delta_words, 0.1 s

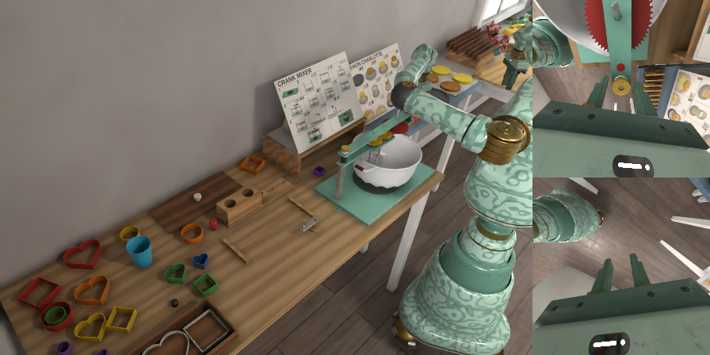R 1001 824 1568, -1 100 -1, 3 2 100, 31. L 581 859 1453, 0 100 0, -44 0 90, 44. Base. Camera 1943, 0 65 76, 100 0 0

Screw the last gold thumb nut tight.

R right 0 L near 1 ccw 27
